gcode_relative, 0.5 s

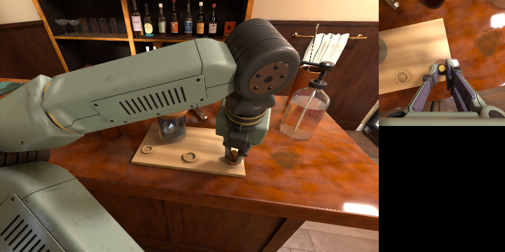R 536 -58 54, 33 -8 -94, -23 -97 0, 16. Base. Head 8 37. Camera 242 12 341, 79 11 -60, 14 -99 0

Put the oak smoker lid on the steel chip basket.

G91 G1 X26.4 Y54.2 Z71.0 A0.0 B0.0 C0.0 S0.0
